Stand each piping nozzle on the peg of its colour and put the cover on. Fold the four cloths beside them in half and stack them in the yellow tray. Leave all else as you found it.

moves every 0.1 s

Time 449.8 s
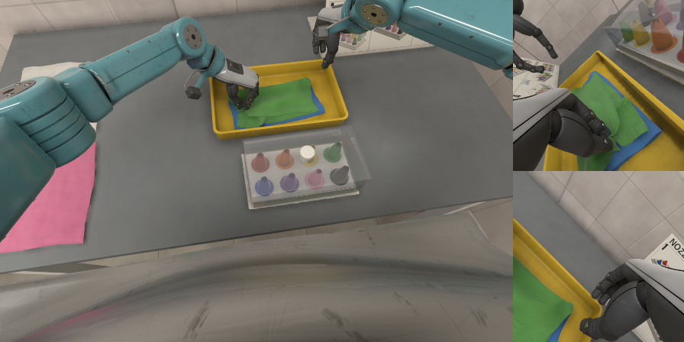C566 R533600369500600500480500598034t515522625i521571626m504571625e597552302 L487626355502600500402502479000t515463626i521450626m505451626e428561294 E491566

Li497523488
hold
Lt504464482m503511494
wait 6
L500500499
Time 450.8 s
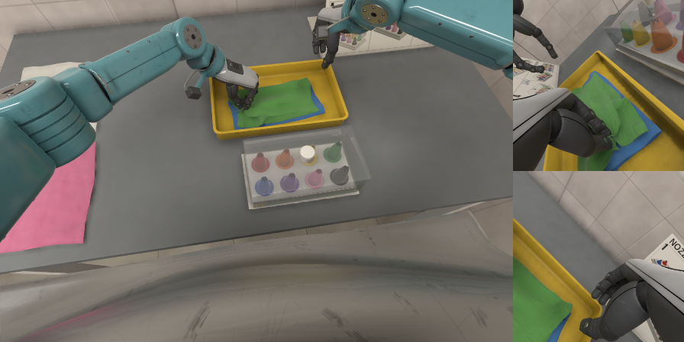C566 R533600369500600500480500598034t515522625i521571626m504571625e597552302 L487626355502600500402502479000t515462625i522450626m502453625e428561294 E491566

L500498499
L500497499
L500495499
L500494499
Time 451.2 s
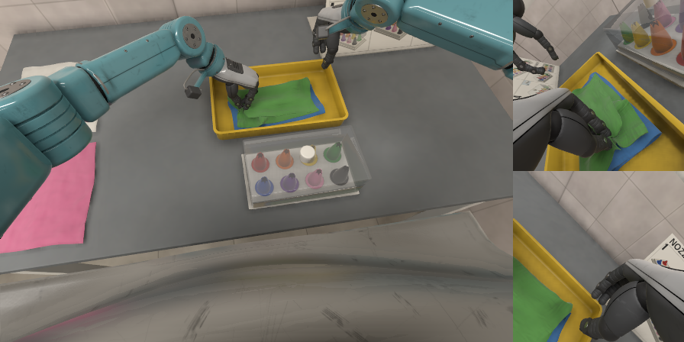C566 R533600369500600500480500598034t515522625i521571626m504571625e597552302 L487625355502600500402502479000t515462625i522450626m502453625e426560294 E491566

L500494499
L500495499
L500495499
L500496499
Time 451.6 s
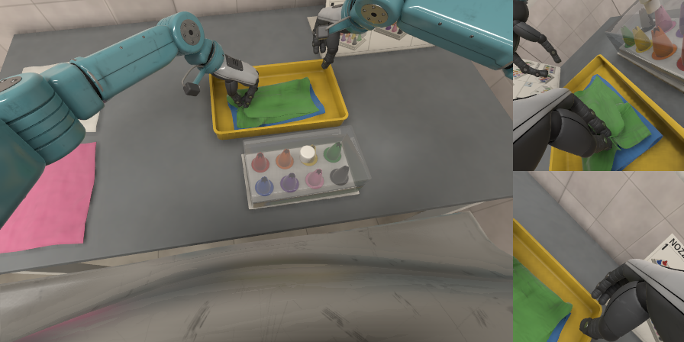C566 R533600369500600500480500598034t515522625i521571626m504571625e597552302 L487623354502600500402502479000t515462625i522450626m502453625e425559294 E491566

hold
hold
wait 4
L500499500
hold
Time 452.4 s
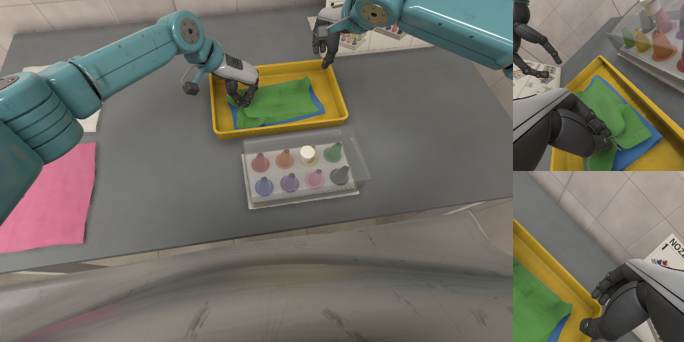C566 R533600369500600500480500598034t515522625i521571626m504571625e597552302 L487622354502600500402502479000t515462625i522450626m502453625e424559294 E491566

hold
hold
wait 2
R499500498499496500500t500496500i500504500m500504500
R497501496499492500500t500491500i500509500m500509500
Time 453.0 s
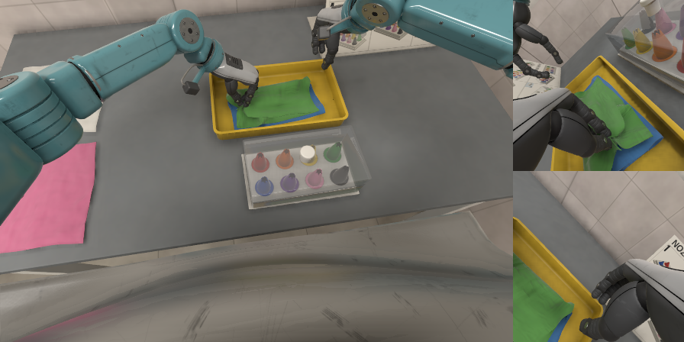C566 R533600369500600499477501597037t515521625i521573626m504573625e597552302 L487622354502600500402502479000t515462625i522450626m502453625e424559294 E491566

R495501494500488500500t500486500i500514500m500514500
R494501492499484500500t500483500i500517500m500517500
R493501492499483499500t500482500i500518500m500518500
R493501492499483499500t500481499i500515500m500518500
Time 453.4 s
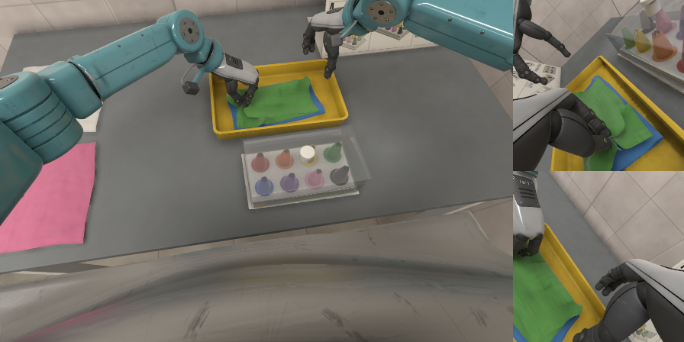C566 R530600365502600499455502590078t515501625i521594626m504594625e599551301 L487622354502600500402502479000t515462625i522450626m502453625e424559294 E491566

R493501492499483500500t500484498i500514498m500516500
R493501493499483500500i500509498m500510500
R493501493499483500500
R493501492498483499500
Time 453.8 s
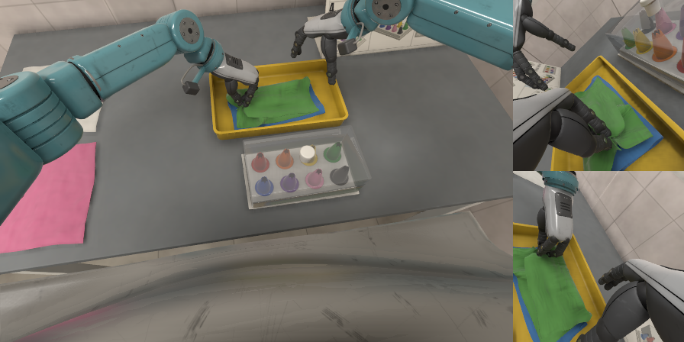C566 R527601362503600498434503575096t515488623i521605624m504606626e599551301 L487622354502600500402502479000t515462625i522450626m502453625e424559294 E491566

R493502491499483499500i500501500
R492503491499483500500
R492504491499483499500e496498504
R491504491499483499500
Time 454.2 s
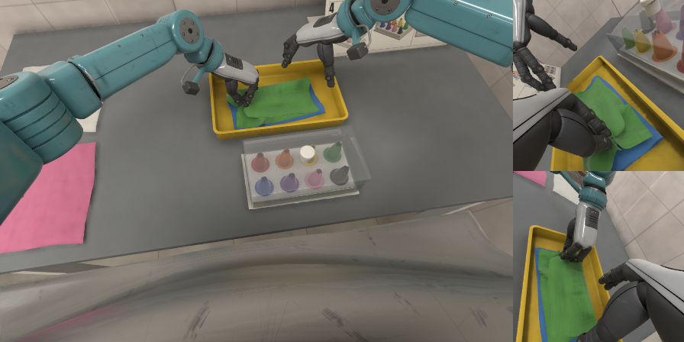C566 R524602359504600497419505559096t515488623i521606624m504606626e598550302 L487622354502600500402502479000t515462625i522450626m502453625e424559294 E491566

R490506490499483498500
R490508489499483498500
R490508489499483498500
R489508489499483498500
